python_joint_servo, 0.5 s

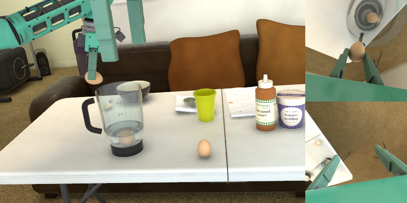R joints -34 17 81 14 121 146 155, 470 77 427, 0 0 -100, 0 -100 0, 104. L joints 54 -53 77 79 59 -154 37, 158 492 245, -20 -11 -97, 47 -88 0, 40. Torso joints 496. Base. Camera 698 -428 530, -34 88 -34, 94 32 -11
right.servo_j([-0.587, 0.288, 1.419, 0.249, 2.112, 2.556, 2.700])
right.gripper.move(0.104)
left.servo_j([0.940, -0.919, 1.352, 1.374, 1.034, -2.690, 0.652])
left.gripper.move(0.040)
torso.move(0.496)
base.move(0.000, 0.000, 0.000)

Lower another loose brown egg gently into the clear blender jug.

right.servo_j([-0.587, 0.280, 1.401, 0.276, 2.109, 2.561, 2.696])
left.servo_j([0.810, -0.798, 1.418, 1.158, 1.026, -2.698, 0.649])
left.gripper.move(0.037)
torso.move(0.500)
